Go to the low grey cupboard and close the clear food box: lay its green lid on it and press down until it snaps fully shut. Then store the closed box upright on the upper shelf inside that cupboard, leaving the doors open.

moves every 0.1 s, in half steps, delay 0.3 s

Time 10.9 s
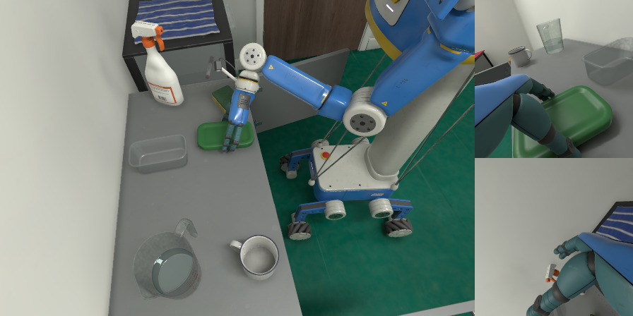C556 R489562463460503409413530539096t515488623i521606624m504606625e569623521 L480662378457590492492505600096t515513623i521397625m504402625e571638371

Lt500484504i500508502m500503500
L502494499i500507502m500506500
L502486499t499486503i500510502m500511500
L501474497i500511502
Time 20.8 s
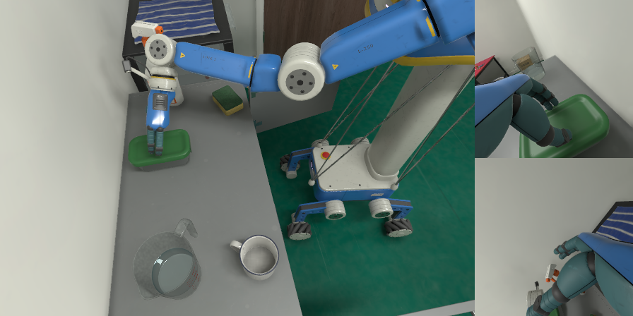C556 R489562462460503409413530539096t515488623i521606624m504606625e569623521 L435645360468594488482506598048t515485624i521422625m504421625e528605372

L504500499
L503500501
L502502499
L502506499501500502500
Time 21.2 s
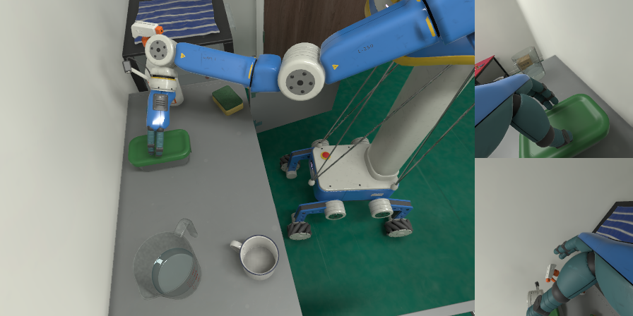C556 R489562462460503409413530539096t515488623i521606624m504606625e569623521 L435645360468594488482506598053t515487624i521419626m504419625e528605372

L503510498
L503516498
L503522498
L503530498
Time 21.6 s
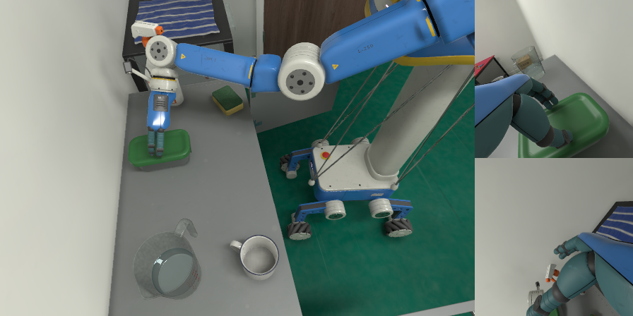C556 R489562463460503409413530539096t515488623i521606624m504606625e569623521 L435646361467594488482506598054t515488624i521419626m504419625e528605372

L502538496t499501500
L501542494
L501544494t498503500
L500544493t497504501m499499500
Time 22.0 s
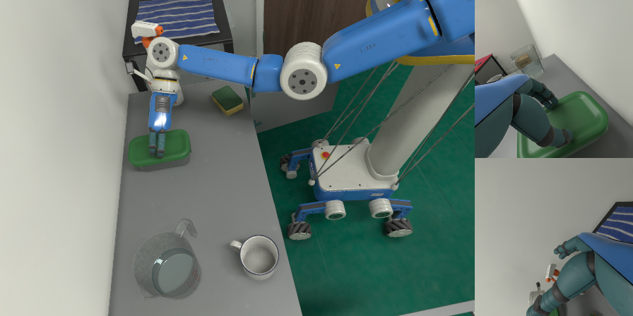C556 R490561463460503409413530539096t515488623i521606624m504606625e569623521 L435647361465593489482505598052t517486624i521419626m505419625e528605372

L500540493
L502530492t496506501
L502516492
L502498492t495507501
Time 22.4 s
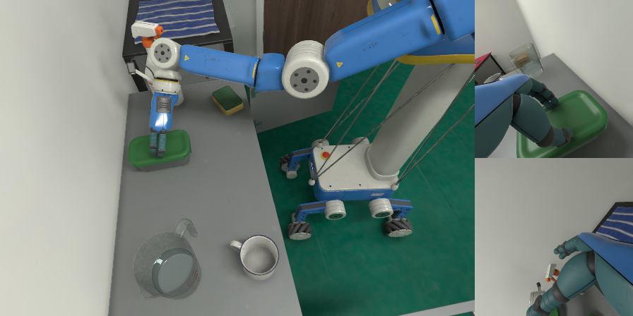C556 R490561463460503409413530539096t515488623i521606624m504606625e569623521 L435647361464593490483504598050t517485624i521419626m505419625e528605372

L501484494
L503476498496498498500m500498501
L504476499
Lt502498500
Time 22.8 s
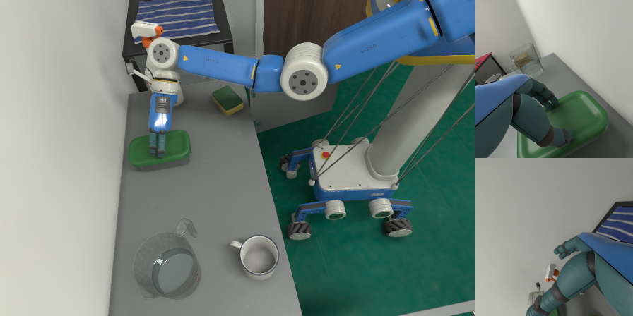C556 R489562462460503409413530539096t515488623i521606624m504606625e569623521 L435647360466594490482504598054t515488625i521419626m504419625e528606372

Lt502497500m500501500
hold
hold
Lt501499500
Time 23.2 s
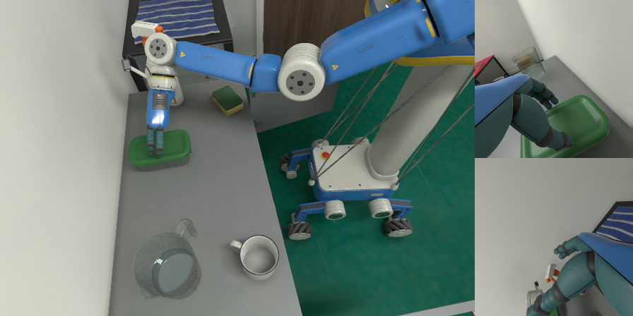C556 R489562463460503409413530539096t515488623i521606624m504606625e569623521 L435644361467594488482506598057t513490625i521419626m504418626e528605372

hold
L504496499499500503500t501512500i500487500m500487500
L507498500500500507500t501522499i500479500m500475500
L512500499499502516500t501525496i500472495m500476498
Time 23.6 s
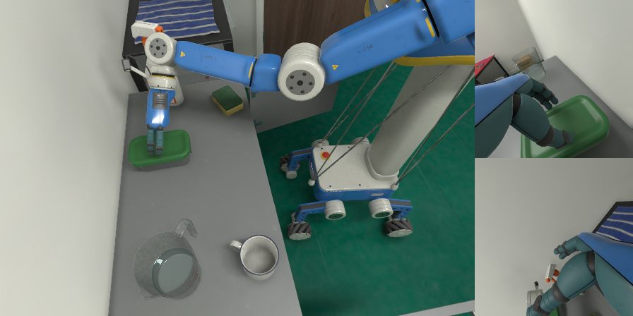C556 R489562462460503409413530539096t515488623i521606624m504606625e569623521 L435644361467594488482506598055t515488625i521419626m504419626e528605372

L516502499497502524500t500519494m500481495
L521504502497502531500t500511495
L524504503497502538500e555560481
L527506503495502542500t500502499e559558469
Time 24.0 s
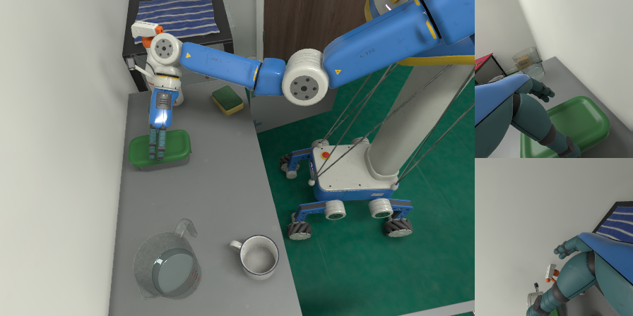C556 R489562463460503409413530539096t515488623i521606624m504606625e569623521 L436644361458590487482505598096t516513622i521392623m504392624e532612371

L527506501495502542500e554548455
L526508502495502542500e547538448
L526508502495502542500e546534454
L526510502495502542500
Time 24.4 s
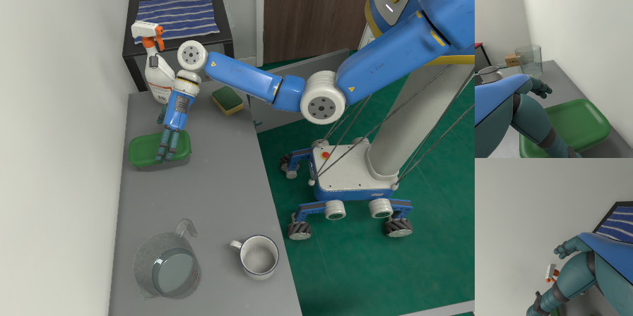C556 R489562463460503409413530539096t515488623i521606624m504606625e569623521 L440645361435575486482503598096t516518619i521388621m504387622e544623365

L523510501496504539500
L518512502497502534500
L514518500498502528500
L510524500498502518500
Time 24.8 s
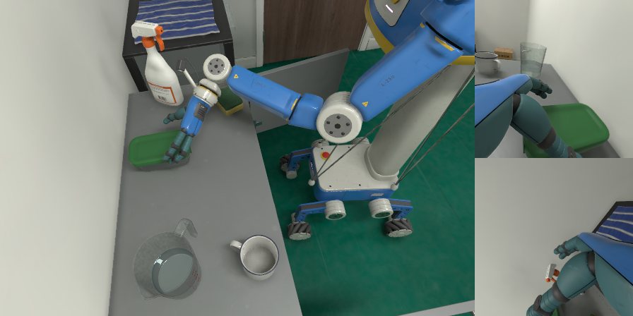C556 R489562462460503409413530539096t515488623i521606624m504606625e569623521 L444646362417553485483501599096t516518619i521388621m504387622e553630358

L507528500
L503522501499500503500
L502516499
L502510499
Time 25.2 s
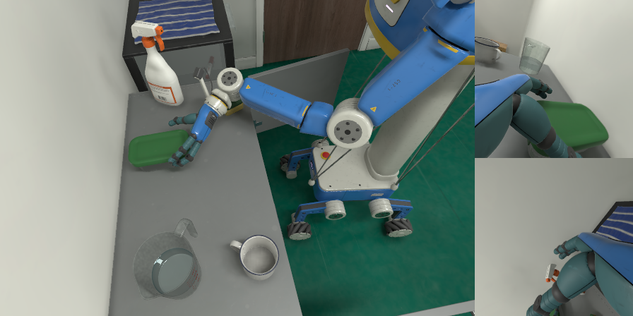C556 R489562462460503409413530539096t515488623i521606624m504606625e569623521 L445650362410541485484500599096t516518619i521388621m504387622e558632357

hold
hold
hold
Lt500496503i500505503m501504503
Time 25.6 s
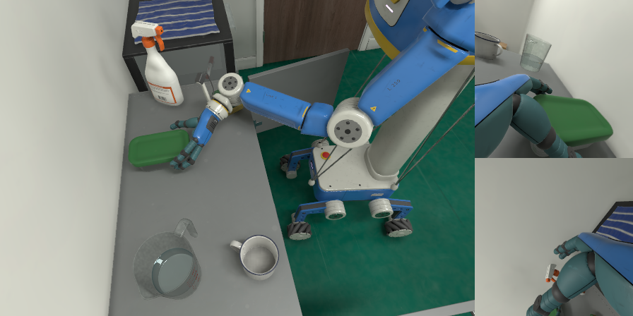C556 R489562462460503409413530539096t515488623i521606624m504606625e569623521 L445653363410540485484500599096t516518619i521388621m504387622e558632358

hold
Lt500495503i500506503m500505503
Lt500493502i500507502m500506501
Lt500498501i500501501m500506501
hold
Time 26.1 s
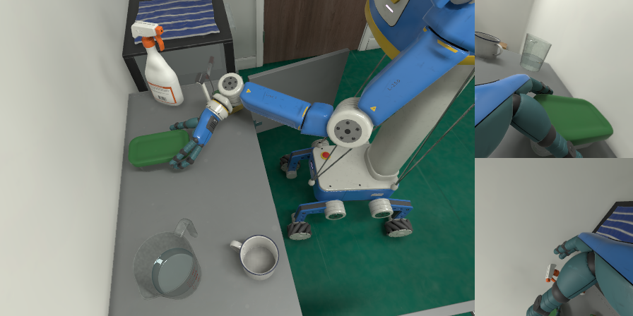C556 R489562462460503409413530539096t515488623i521606624m504606625e569623521 L445653363410541485484500599096t515515622i521392623m504391624e558632358

Li500498499m500506500
hold
Lm500505500
Lt500498501i499499500m500501501
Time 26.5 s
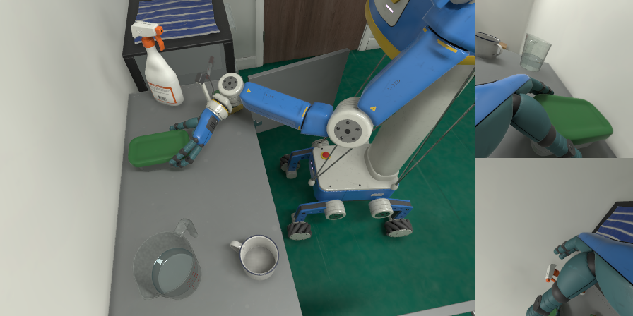C556 R489562462460503409413530539096t515488623i521606624m504606625e569623521 L445653363410541485484500599096t515514622i522393624m504398625e558632358

Lt500487504i499506502m500504501
Lt500476505i499514504m500508501
Lt500468505i499520504m500511500
Lm501512500
L502494496t501476501i499519503m501514498
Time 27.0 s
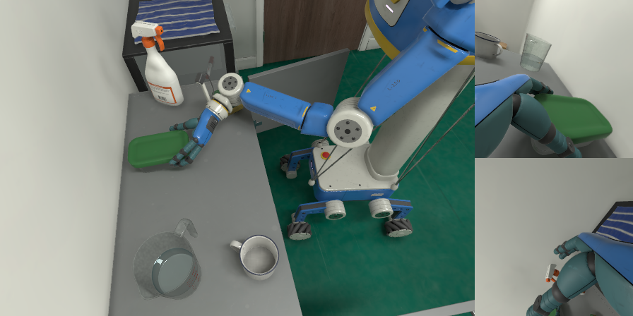C556 R489562462460503409413530539096t515488623i521606624m504606625e569623521 L445653363410541485484500599096t515511623i522394624m503401626e558632358

L502490499t500483499i500520503m500509499
L502478499t501482498i499521502
L502464499t501480498i499521501m500502500
L503456498t502479498i499520500
